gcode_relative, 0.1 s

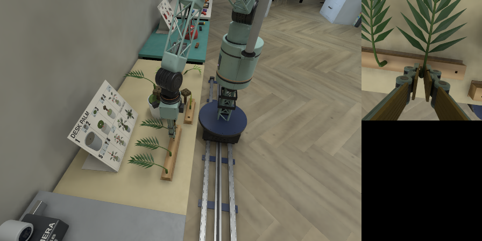R 365 766 821, -3 0 -100, 2 -100 0, 11. Base. Camera 229 1385 1583, 10 -68 -72, -99 -17 2

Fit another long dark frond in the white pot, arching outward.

G91 G1 X1.6 Y-2.7 Z9.1 A0.0 B0.0 C-1.0 S0.3
